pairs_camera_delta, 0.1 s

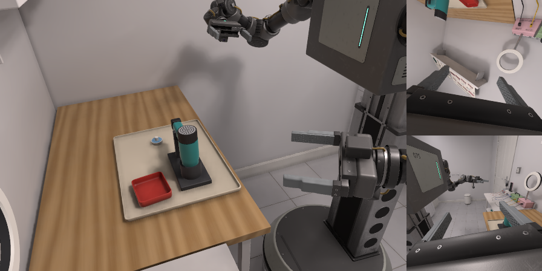R 103 -341 1038, 27 57 -78, -95 3 -31, 110. L 161 38 529, -93 -9 35, -33 59 -74, 110. Base. Camera 1443, -6 -84 -55

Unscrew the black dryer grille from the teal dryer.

R: position x=-4 y=+2 z=-1 rotation rx=+0.1 ry=+0.2 rz=-0.1 | L: position x=-4 y=+3 z=+0 rotation rx=+0.1 ry=+0.1 rz=-0.2 | base forward=+0 left=+0 turn_left=+0.0
